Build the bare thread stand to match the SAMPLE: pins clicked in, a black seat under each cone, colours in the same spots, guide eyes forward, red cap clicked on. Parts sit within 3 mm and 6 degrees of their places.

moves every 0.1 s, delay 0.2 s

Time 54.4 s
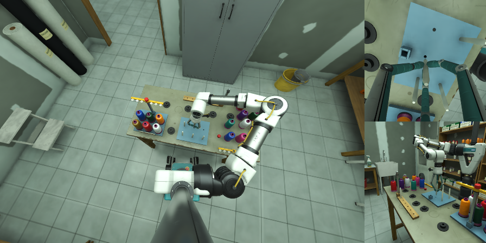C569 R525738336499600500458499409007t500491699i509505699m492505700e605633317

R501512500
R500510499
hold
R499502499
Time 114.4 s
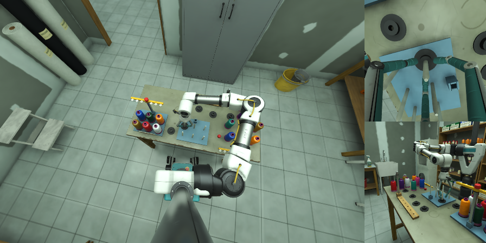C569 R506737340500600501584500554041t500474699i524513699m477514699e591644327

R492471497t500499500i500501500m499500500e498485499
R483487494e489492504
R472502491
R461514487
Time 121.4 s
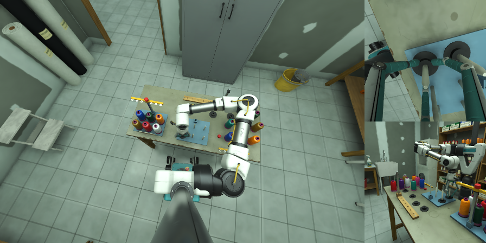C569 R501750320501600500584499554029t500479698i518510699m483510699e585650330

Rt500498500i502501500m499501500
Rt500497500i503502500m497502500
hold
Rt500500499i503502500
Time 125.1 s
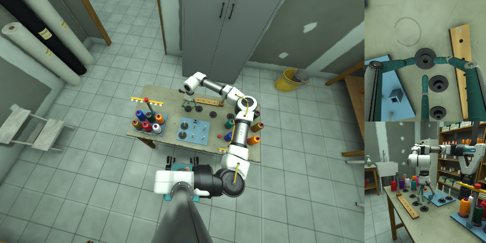C569 R515745382500600499585501553044t500472699i525514699m475514699e584653330

hold
R499504499
R499509499500499499500
R499515499
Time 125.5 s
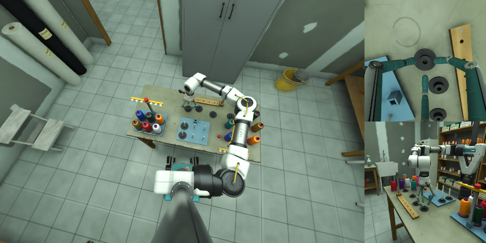C569 R515746382500600500585501553044t500472699i525514699m475514699e585653330

R498518499
R498516499501499500500
R499511498t500502500i498499500m502499500
R499506498t500504500i496498500m504498500
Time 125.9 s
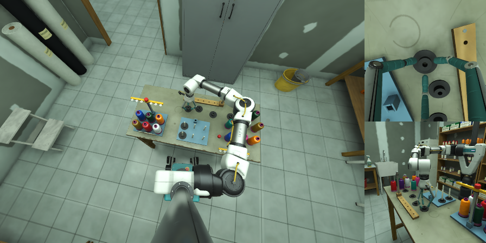C569 R515752382500600500584500555044t500472699i525514699m475514699e583656330

R500503499t500504500
R499501499t500504500i497498500m503498500
Rt500504500i497498500m503498500
R499499499t500504500i497498500m503498500
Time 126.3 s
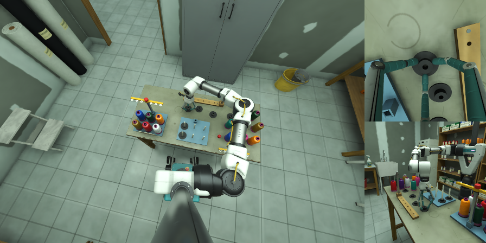C569 R515753382500600500584500555034t500477699i521512699m480512699e583657330

Rt500504500i497498500m503498500
Rt500499500i501500500m504498500
Rt500504499i495497499m505497499
R499495499t500512496i485491495m515492495
R499489499t500515495i481490493m516491494
R500477496500499500500
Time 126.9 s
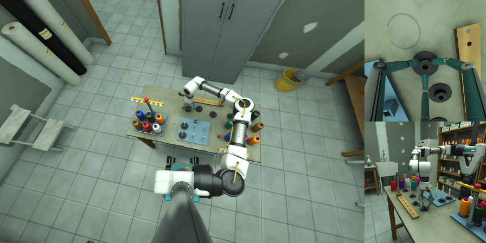C569 R515753382500600500584500555029t500479699i519510699m483510699e584657330

R501466492500498500500i482489493m516490494e508480497
R503460482500494500500m517490493
R506460469500490499500t500513496i482488493m517489493
R509464457499487499500t500514496i482487493m518489493
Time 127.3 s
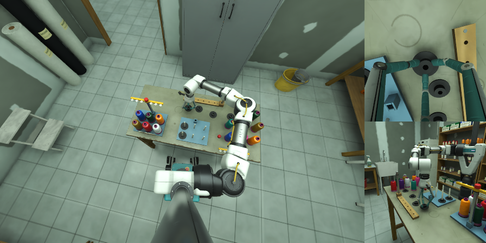C569 R515746381500600500583500556027t500481698i517511699m483510699e586651329

R512465449499484499500i481487493
R512465445499483500500t500516495i478486491m521488491
R513464443499482500500t500518494i476485490m523486490
R512465444499483500500t500519494i476484490
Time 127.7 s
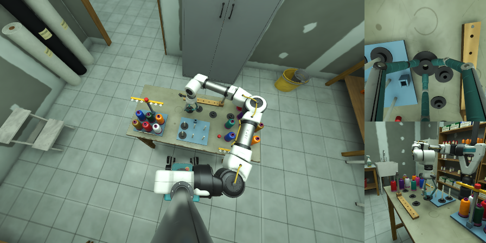C569 R519732364501600501571499570027t500481698i518511699m483510699e597644324

R512467446499483500500
R511471451499485500500e524485481
R509475457499486499500
R507486466499489499500
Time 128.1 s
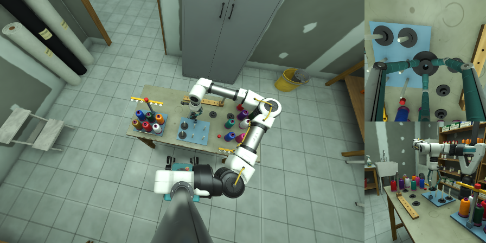C569 R523722348500600501558499582027t500481698i518510699m484510699e606638317

R505500474499492499500
R503510483499495500500
R501513490
R500510496499499500500
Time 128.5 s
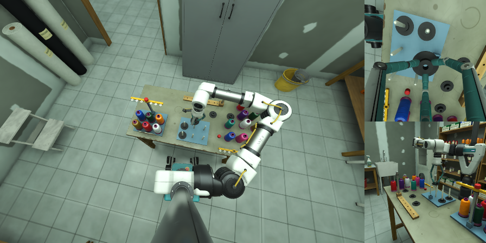C569 R525719337500600501547499588027t500481698i518510699m484510699e610637314

R499505498
hold
hold
hold
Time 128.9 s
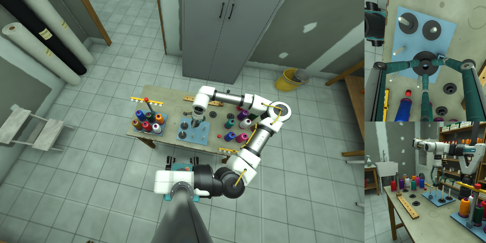C569 R526722336500600500546500589027t500481698i518510699m484510699e610638314

R498504499
R498509500
R499513499
R499516499
R499522499
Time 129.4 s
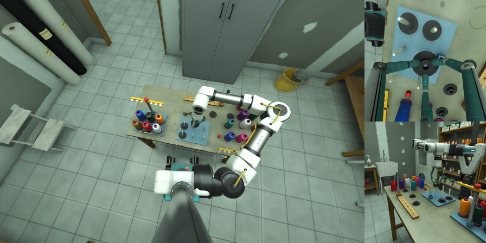C569 R525724336500600500546500589027t500481698i518510699m484510699e610640314

R499530500
R499539500e498517503
R500544499501500500500t500518494i476483489m522485490
R499543499
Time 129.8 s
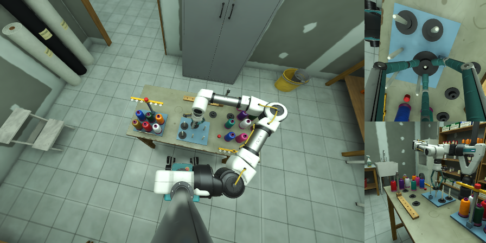C569 R525733336500600500546500589027t500481698i518510699m484510699e609645316

R499537499t500514496i482487493m517488493
R499527499t500505499i494496498m506496498
R499517499t500499500i500501500m500501500
R499509499i501501500m499501500
